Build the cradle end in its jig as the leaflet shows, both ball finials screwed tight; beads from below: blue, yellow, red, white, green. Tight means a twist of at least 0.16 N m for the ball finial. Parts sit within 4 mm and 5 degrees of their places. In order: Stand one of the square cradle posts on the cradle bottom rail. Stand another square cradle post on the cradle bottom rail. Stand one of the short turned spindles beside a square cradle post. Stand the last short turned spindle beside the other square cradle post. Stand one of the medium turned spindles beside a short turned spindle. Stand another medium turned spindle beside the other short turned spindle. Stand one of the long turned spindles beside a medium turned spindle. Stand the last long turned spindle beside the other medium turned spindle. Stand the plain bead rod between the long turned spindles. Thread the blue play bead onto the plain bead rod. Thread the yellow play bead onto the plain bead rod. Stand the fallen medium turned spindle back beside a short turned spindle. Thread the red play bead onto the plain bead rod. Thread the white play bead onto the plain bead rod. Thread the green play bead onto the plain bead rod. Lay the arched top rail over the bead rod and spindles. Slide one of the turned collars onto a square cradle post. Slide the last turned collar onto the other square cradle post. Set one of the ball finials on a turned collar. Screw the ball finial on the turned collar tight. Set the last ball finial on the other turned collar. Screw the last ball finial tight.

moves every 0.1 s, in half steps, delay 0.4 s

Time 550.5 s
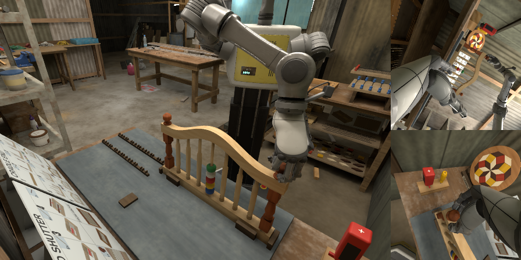C530 R560586355495594534512534407039t514523634i526578636m506578635r489544571e505504429 L604641460439423480538450578104t509510633i525388635m506387635r489387631e660612557

R502500508500388500500
R502498508498388499500
R501498510501388498500e544538490
R496498510500388500500e553524491
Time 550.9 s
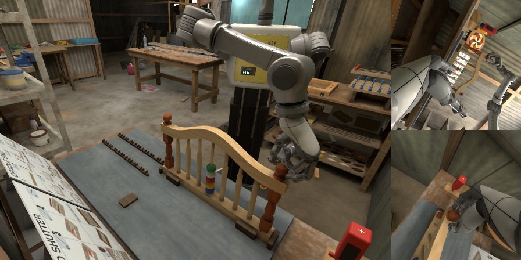C530 R560586356471594519578535448039t514523634i526578636m506578635r489544571e504514427 L604641460439423480538450578104t509510633i525388635m506387635r489387631e660612557

R496498510500388500500e559520492
R495498508499388502500e559520492
R495498508499388502500e557512496
R493498507501388503500t501503500i500497500m501498500e555508499
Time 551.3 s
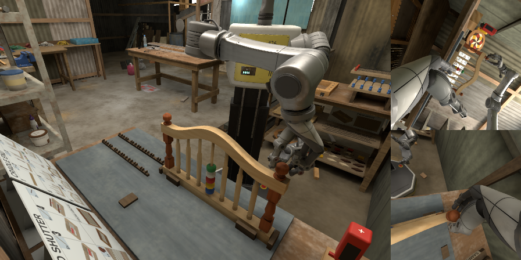C530 R560586356468594491591534524039t514523634i526578636m506578635r489544571e511521425 L604641460439423480538450578104t509510633i525388635m506387635r489387631e660612557

R491496506501388503500t501506500i500494500m501495500e542508500
R492498505499396502500e523504500
R493498503499426502500t501505500i500494500m500495500
R493498503501458503500t500500499i500499500m500495500
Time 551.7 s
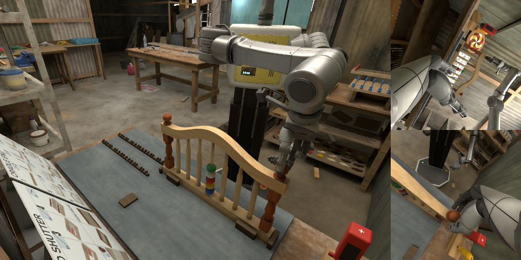C530 R560586356486594469542534584038t514524634i526577636m507578635r489544571e521524425 L604641461439423480538450578104t509510633i525388635m506387635r489387631e660612557

R496498502499480502500t500502499i500498499m500499499
Rt501507498i499497499m500499499r500500499
R498498503t501512498i499495499m500497499r500500497
Rt501511498
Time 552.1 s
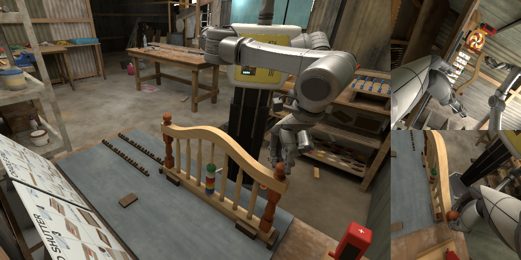C530 R560586356505594467489534593029t515528635i526572636m507572636r489544571e523524424 L604641461439423480538450578104t509510633i525388635m506387635r489387631e660612556

Rt501510498i499494499m499496499r500500497
R498500503500506500500t500510498r500500497
R498500503500520500500t500510498r500500497
R501498503500540500500t500511497i499494498m500496498r500500497
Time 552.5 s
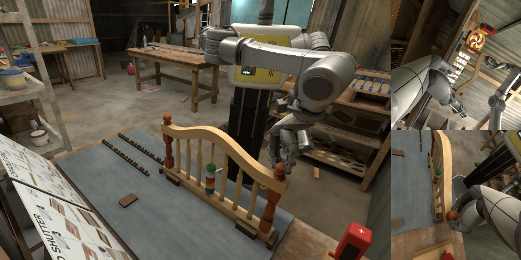C530 R560586356506594466486534593027t515530634i526573636m507573635r489544569e523524424 L604641460439423480538450578104t509510633i525388635m506387635r489387631e660612556

R503500502500574500500t500511497r500501497
R503500502500602500500t500511497r500501497e491496499
R503498502500610500500t500510498r500501497
R503498499500612500500t500511497r500501498
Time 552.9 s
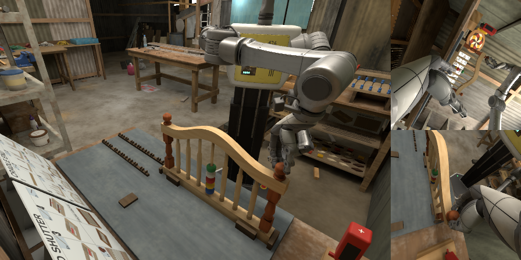C530 R560586356500594466501534594026t515530634i526572636m506572635r489544565e523524424 L604641461439423480538450578104t509510633i525388635m506387635r489387631e660612556

R501498498499614497500t500511497e452490501
R499498497499612497500t500511497r500502499
R498498496498612499500t500511498
R498498496498614499500t500510498i499493499e451474507
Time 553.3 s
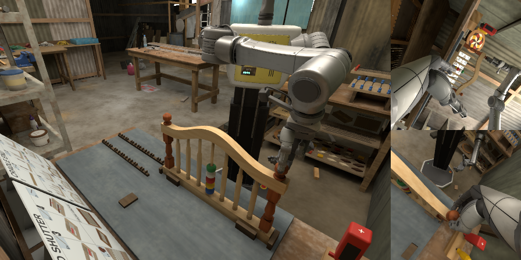C530 R560586356474594477568535565026t515530634i526572635m506572634r489545561e519524425 L605641460439423480538450578104t509510633i525388635m506387635r489387631e660612557

R497498498498612499500t499510498
R497498498499612497500t499510497e466458512
R494498499498612499500t499510497i499493498
R494498499498612499500t499511497
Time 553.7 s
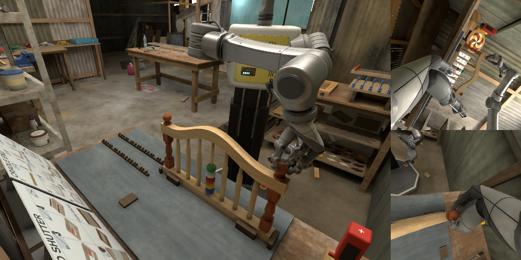C530 R560586355465594504593535491026t515530634i526572635m506572634r489547560e508519426 L604641461439423480538450578104t509510633i525388635m506387635r489387631e660612557

R493498500498612499500t499510498e501454510
R492500502499612502500t499510498
R492500502499612502500t499510497e530460505
R492498502499612502500t499510497
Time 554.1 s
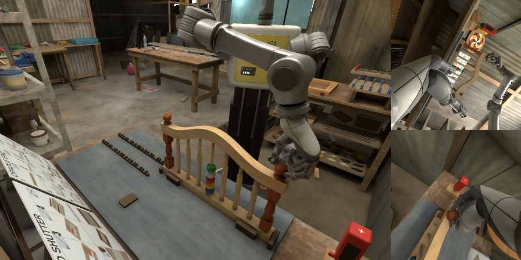C530 R560586355481594529554535424026t515530634i526572636m506572634r489547560e503510428 L604641460439423480538450578104t509510633i525388635m506387635r489387631e660612557

R492498505499612502500t499511497e546472503
R492498505499612502500t499510498e551478501
R493498507501612503500t499510498e555488499
R495498508501612503500t498510498e557500496
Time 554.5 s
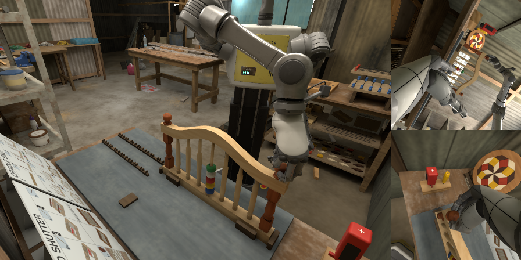C530 R560586355509594534478535409026t515530634i526572635m506572634r489547560e508501430 L604641461439423480538450578104t509510633i525388635m506387635r489387631e660612557

R496498510502612501500t498511497e557508496
R496498510502612501500t498510497e555516495
R499498509502612501500t498510497e554524493
R502498508502602501500t499507499i499496499m500498500e548526495
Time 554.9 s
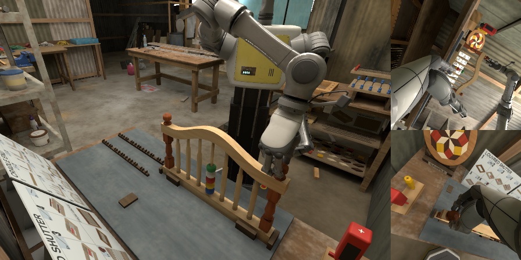C530 R559586355531594516417535457026t515530634i526572635m506572634r489547560e519497430 L604641460439423480538450578104t509510633i525388635m506387635r489387631e660612556

R502498508502574501500t500501500i500499500m500499500
R501498506502544501500t500499500i500501500m500501500
R500498504502520501500
Rt500499500i500501500m500501500
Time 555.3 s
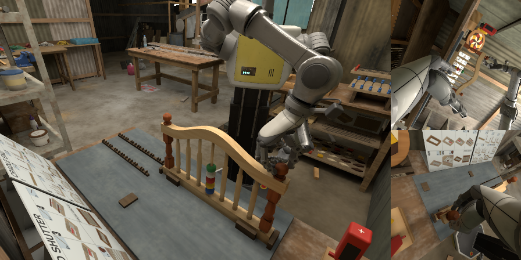C530 R559586356533594488412535532026t515530634i526572635m506572635r489547560e529500429 L604641461439423480538450578104t509510633i525388635m506387635r489387631e660612557

Rt500499500i500501500
Rt499496500i500504500m500504500
Ri500505500
Ri500503500m500502500
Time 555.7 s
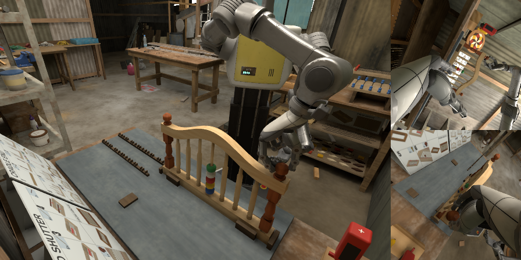C530 R560586356529594482420534550030t515528634i526574636m506574635r489547560e531502429 L604641460439423480538450578104t509510633i525388635m506387635r489387631e660612557

R496498502500494500500m500501500r500498505
R496498502500480500500t500499500r500497507
R497498501498456499500r500497507
R497498498498424499500r500499505
R498498496500402500500m500501500r500500504e466484505
